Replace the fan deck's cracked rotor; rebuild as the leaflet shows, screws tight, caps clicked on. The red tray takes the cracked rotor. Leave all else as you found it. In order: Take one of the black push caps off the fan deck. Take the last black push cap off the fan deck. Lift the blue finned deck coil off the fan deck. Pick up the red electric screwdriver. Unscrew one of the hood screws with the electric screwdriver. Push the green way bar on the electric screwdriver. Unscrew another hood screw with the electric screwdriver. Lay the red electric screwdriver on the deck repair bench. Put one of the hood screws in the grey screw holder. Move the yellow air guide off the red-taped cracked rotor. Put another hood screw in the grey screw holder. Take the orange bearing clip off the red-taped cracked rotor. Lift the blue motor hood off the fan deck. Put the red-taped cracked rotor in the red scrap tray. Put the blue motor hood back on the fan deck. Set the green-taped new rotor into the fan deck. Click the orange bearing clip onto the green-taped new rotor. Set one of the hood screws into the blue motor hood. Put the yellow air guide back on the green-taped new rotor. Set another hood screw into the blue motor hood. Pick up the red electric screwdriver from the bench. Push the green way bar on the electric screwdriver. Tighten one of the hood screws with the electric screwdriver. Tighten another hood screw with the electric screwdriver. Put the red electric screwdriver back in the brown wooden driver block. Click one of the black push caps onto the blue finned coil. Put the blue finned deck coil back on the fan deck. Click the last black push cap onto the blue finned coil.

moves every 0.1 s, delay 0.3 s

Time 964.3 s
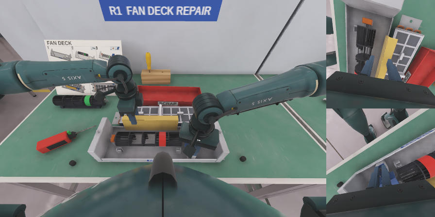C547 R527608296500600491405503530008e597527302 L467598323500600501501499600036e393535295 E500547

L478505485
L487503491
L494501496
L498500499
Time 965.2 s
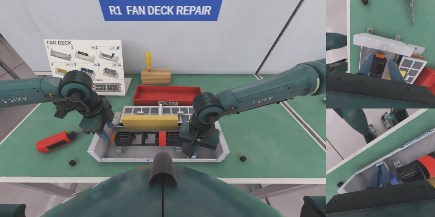C547 R527608296500600491405503530008e597527302 L448601311500600500501500600044e380537281 E500547

R500497500 L500503500
R500492500 L500508501
R500488500 L500515501
R500485500 L501519500499500500500
R500479501 L500519500
R503474504 L500516500
R510470514 L500511500
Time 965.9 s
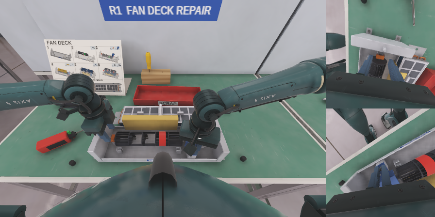C547 R527603296500600491405503530008e598524301 L449607311500600500501500600044e380539281 E500547

R518471525 L500507500500500500460
R525479534 L500503500500500500460
R529489539e517498486 L500501500500500500460
R531497542
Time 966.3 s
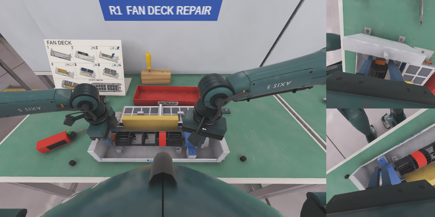C547 R530593300500600491405503530008e603519296 L449612311500600499501501600044e381541282 E500547

R532502542
R532507542
R532509542
R531511541
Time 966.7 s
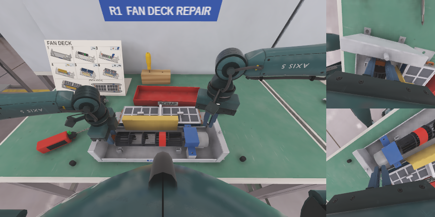C547 R542589318500600491405503530008e610521291 L449613311500600499501501600026e381542282 E500547

R530513541
R530516540
R529519539500500499500
R527524537e488511512
